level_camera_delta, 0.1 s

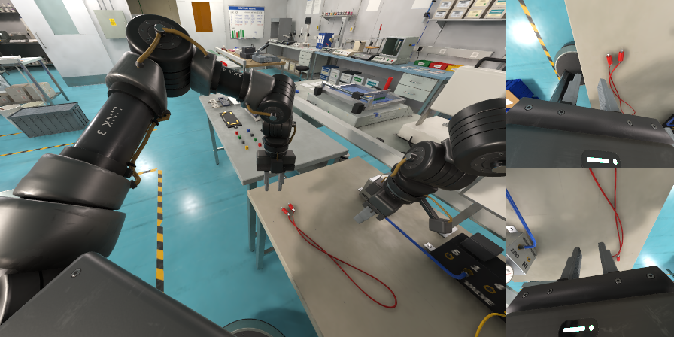R 302 397 262, -11 98 16, -83 0 -55, 32. L 67 409 378, 0 98 -20, 100 0 2, 32. Base. Camera 546, 0 66 75, 100 0 0

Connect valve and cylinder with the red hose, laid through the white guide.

R499501495 L517507501500554499500 B500500500
